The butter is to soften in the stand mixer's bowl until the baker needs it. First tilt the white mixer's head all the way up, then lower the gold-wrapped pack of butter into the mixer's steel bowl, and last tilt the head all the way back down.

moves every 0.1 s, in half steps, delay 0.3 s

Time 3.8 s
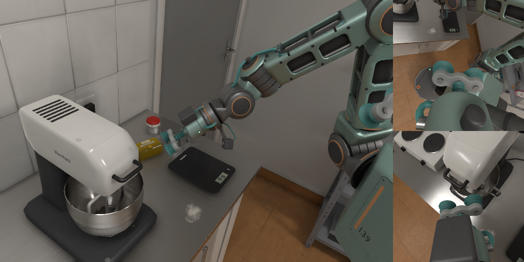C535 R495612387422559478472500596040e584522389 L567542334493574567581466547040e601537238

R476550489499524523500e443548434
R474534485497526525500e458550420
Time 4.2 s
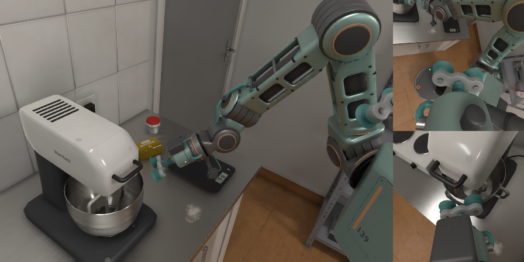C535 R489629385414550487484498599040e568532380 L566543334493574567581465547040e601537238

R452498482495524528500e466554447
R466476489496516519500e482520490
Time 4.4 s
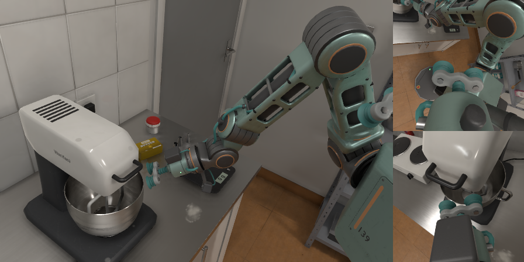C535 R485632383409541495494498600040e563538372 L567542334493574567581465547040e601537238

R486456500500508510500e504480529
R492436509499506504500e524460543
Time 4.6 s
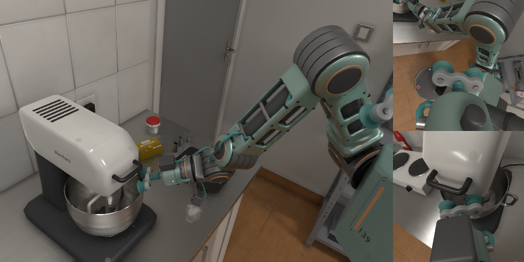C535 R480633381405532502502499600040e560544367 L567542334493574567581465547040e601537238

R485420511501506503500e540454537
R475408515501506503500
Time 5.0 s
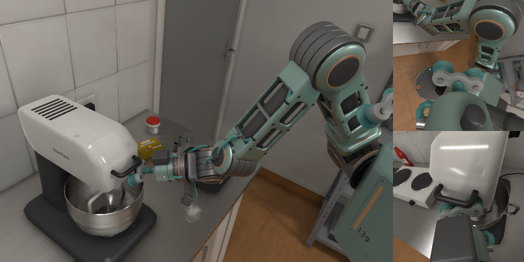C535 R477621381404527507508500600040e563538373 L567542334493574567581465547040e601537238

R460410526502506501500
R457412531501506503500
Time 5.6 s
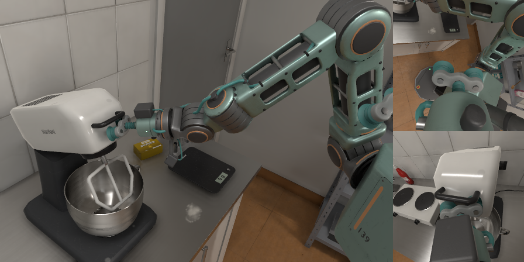C535 R464594388404526514515501599040e573528383 L567542334493574567581465547040e601537238

R451444532503504502500
R459454528501504503500
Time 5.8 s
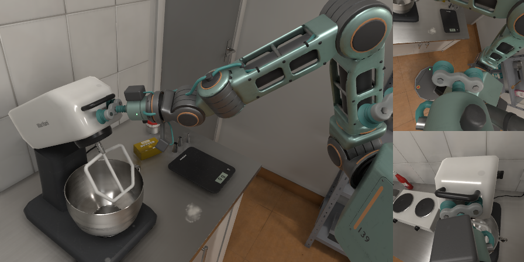C535 R458586392405526516517501599040e573528385 L567542334493574567581465547040e601537238

R464464524501504503500
R478480514
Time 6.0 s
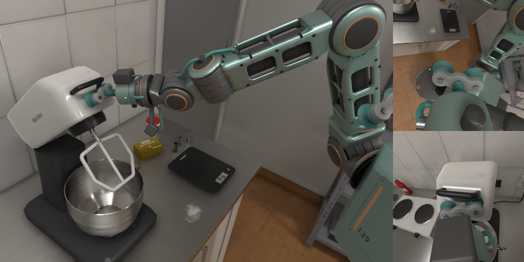C535 R452580395405525518518500598040e571529387 L567542334493574567581465547040e601537238

hold
hold
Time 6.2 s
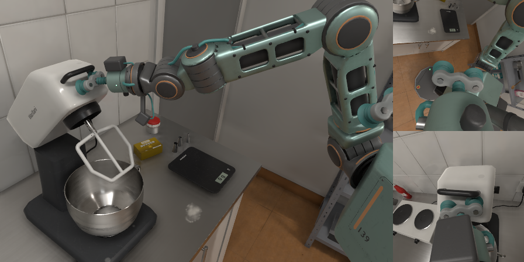C535 R448577397405525519520501598040e569530389 L567542334493574567581465547040e601537238

hold
R521498498
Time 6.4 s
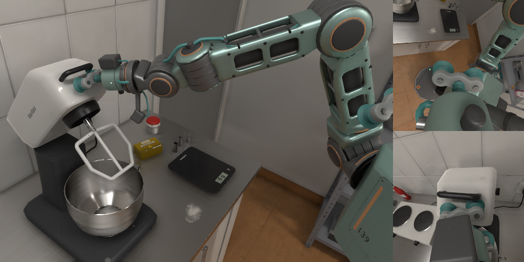C535 R447577397405525519520501598040e568530389 L566543333493574567581465547040e601537238

R538510487
R551508472
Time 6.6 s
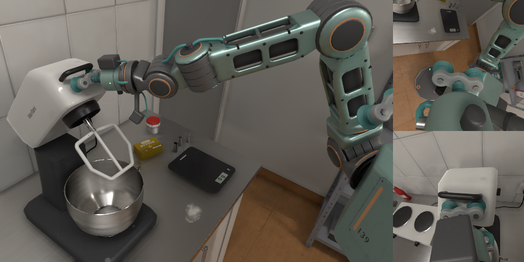C535 R447577397405525519520501598040e568530389 L566542333493574567581465547040e601537238

R558498469499498497500
R573498497488498492500
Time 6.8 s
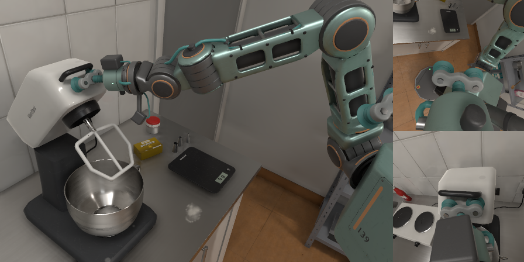C535 R451578396405523520520501598040e570529387 L567542334493574567581465546040e601537238

R585510532476500486500
R582522561473502484500
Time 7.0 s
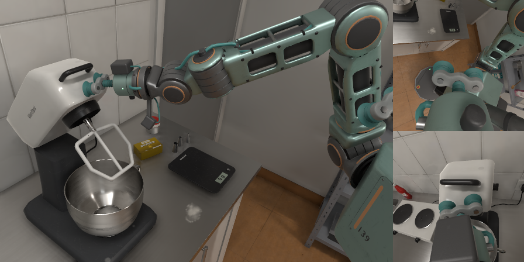C535 R457578393405524519520501598040e575527385 L567542334493574567581465546040e601537238

R575534578471504482500e554478581
R561544584471504482500e539486534
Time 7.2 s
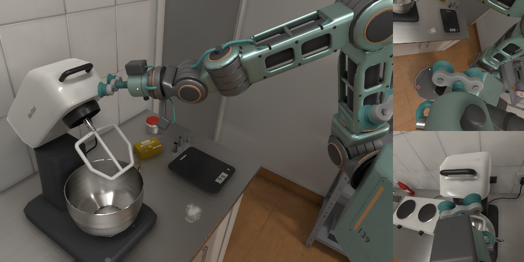C535 R466578396406530517520508598040e583523391 L567543333493574567581465546040e601537238

R548550582472504481500e521494498
R538550579474504482500e504500515
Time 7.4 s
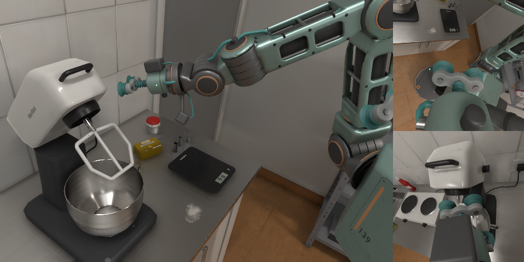C535 R475582404408537515523517596040e589520399 L567542334493574567581465547040e601537238

R533552583474506482500e492504543
R527558591472508481500e478508543
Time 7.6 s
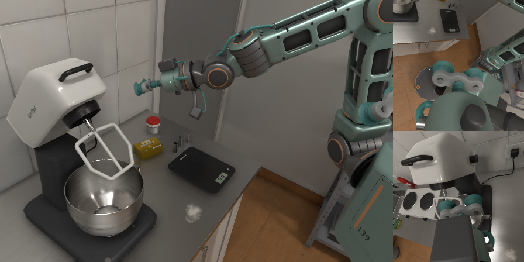C535 R480587414411545512525526593040e591519399 L567542335493574567581465547040e601537238

R522562595472508481500e461514532
R517562592475510480500e449520525
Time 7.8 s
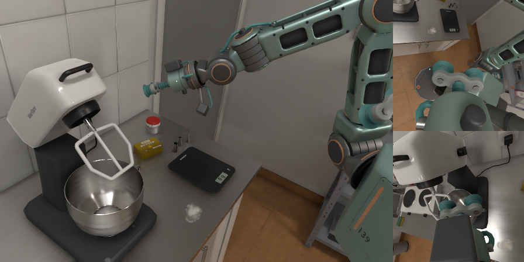C535 R484592422415552509529533590040e591520404 L567543333493573567581465547040e601537238

R512562586476510481500e439526526
R508564583476510481500e431534533
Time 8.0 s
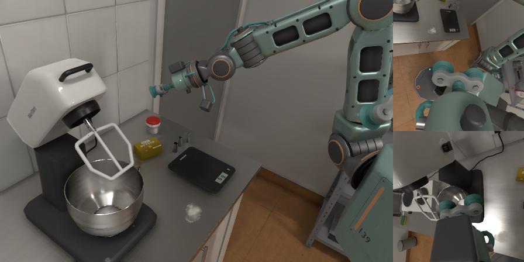C535 R487599433419558505535541585040e587521407 L567542334493574567581465547040e601537238

R507566582478512480500e444538554
R505568584478512480500e458540575
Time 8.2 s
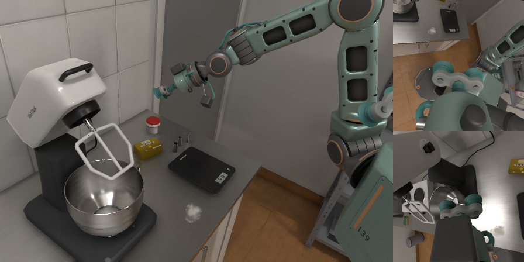C535 R488606442424564503541545579040e580524410 L567542334493574567581465547040e601537238

R503570587478512480500
R501574583478514480500
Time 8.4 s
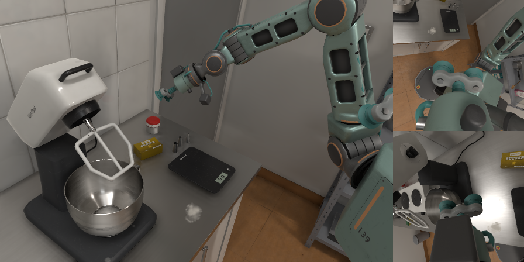C535 R489613451429570500548549573040e574528416 L567543333493574567581465547040e601537238

R497574578480516479500
R493576570480514479500
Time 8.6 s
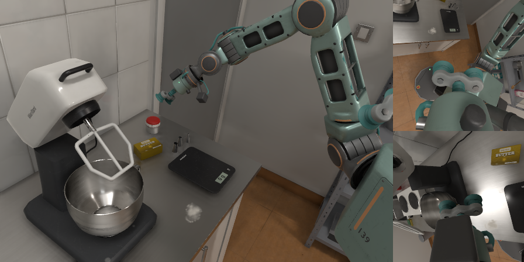C535 R489621461435576497555551566040e570533425 L567542334493574567581465547040e601537238

R491580566480514479500
R489584565481516478500
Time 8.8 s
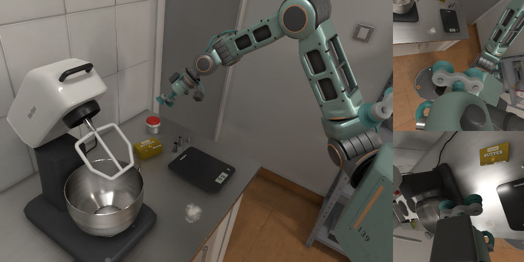C535 R489629470441580494563551559040e566539434 L567542334493574567581465547040e601537238

R488586560484518477500
R484594545484518477500
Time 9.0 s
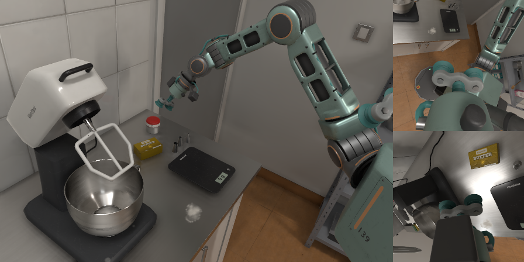C535 R488638477447584490570550551040e562547443 L567542334493574567581465547040e601537238

R482590526486516481500
R489556512492510490500
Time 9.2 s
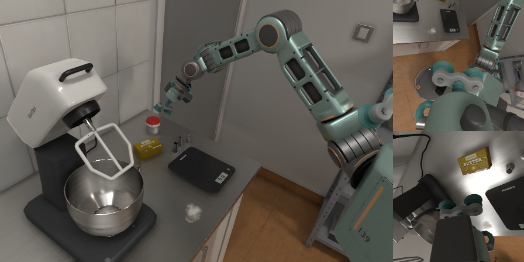C535 R486648484454588488578546543040e559557450 L567542334493574567581465547040e601537238

R496518502498504496500
hold
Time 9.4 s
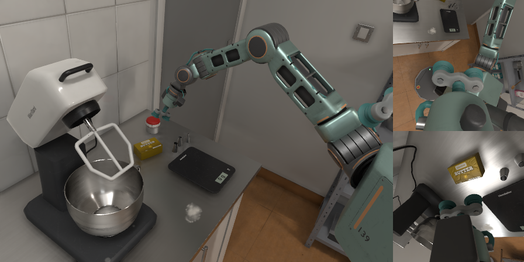C535 R484658487461591485584542536040e556567454 L567542334493574567581465547040e601537238

hold
hold
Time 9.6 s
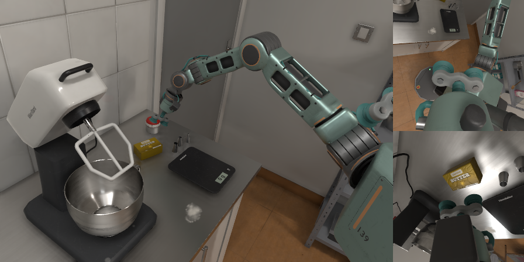C535 R483661488462591485585541534040e555570455 L566543334493574567581465547040e601537238

R500500500
R487518494501500498460
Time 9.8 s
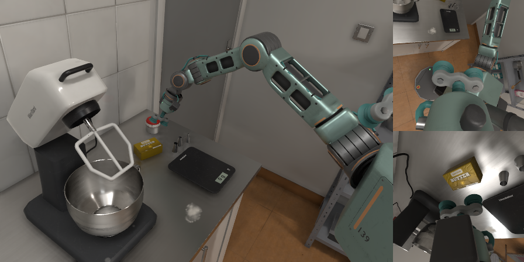C535 R484661487462591485585541534040e555570455 L567542334493574567581465547040e601537238

R466548482503500492500
R458570476505500489500
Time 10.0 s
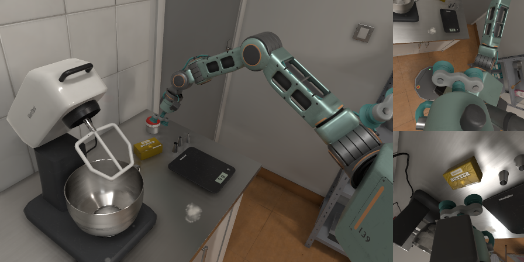C535 R484661488462591485585541534040e555569455 L567542334493574567581465547040e601537238

R461580478505500489500
R474574485503500492500
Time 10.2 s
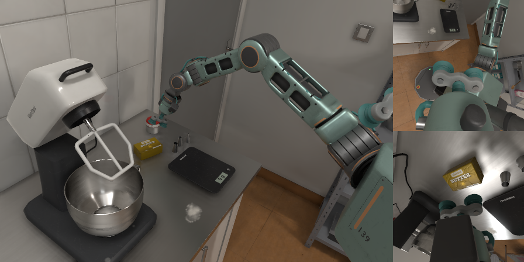C535 R481665486465592486586538534040e551574454 L567542334493574567581465547040e601537238

R487562494501500496500
R497548498501500498500
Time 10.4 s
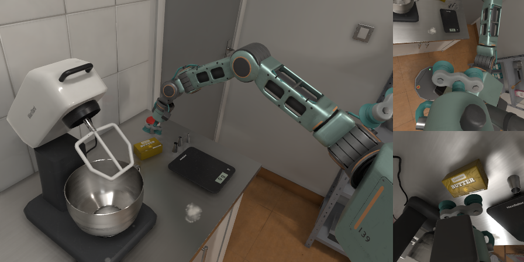C535 R476674483469594488587533535000e547582452 L567542334493574567581465547040e601537238

R500536500
R501524498
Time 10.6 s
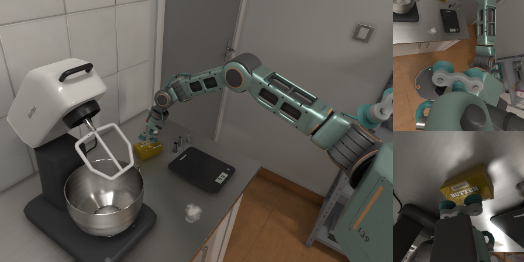C535 R474682482471595488588531535000e544588452 L566543334493574567581465547040e601537238

R500514500
hold
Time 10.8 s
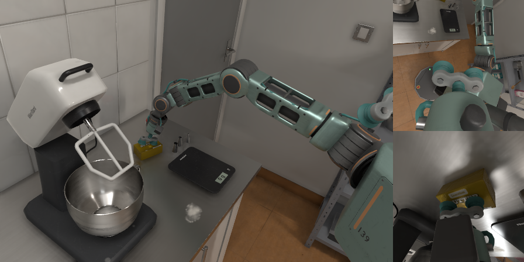C535 R474685482472595488588531536000e544592452 L567542334493574567581465547040e601537238

hold
R499512502
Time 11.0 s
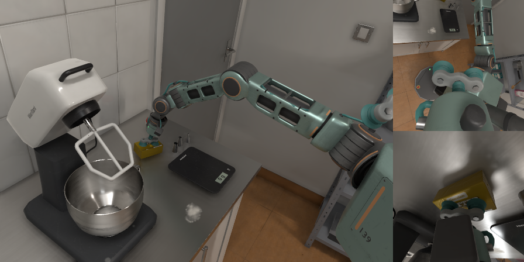C535 R474686482473596489589529536000e543593451 L568542333493574567581465546040e601537238

R502490494496500509500
R506450480494496515500
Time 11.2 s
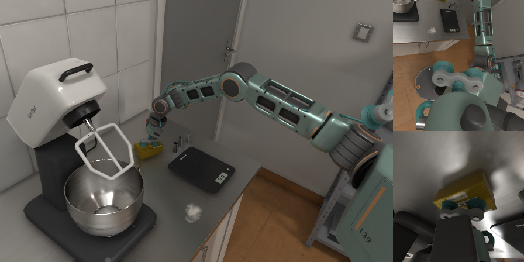C535 R474686482474596489589528536000e543593451 L567542333493574567581465547040e601537238

R511416466494490520500
R520404453491486523500
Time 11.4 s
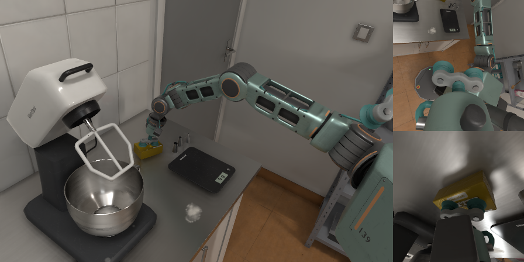C535 R475685481473596489589529536000e543591451 L567543334493574567581465547040e601537238

R525410442490484525500
R524418437490484525500
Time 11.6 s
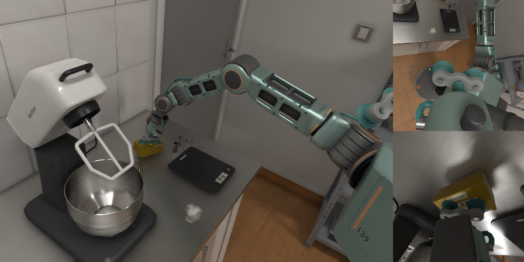C535 R475677478467593486585536538000e546581451 L566543335493574567581465547040e601537238

R523424435490484525500
R521426434490484525500
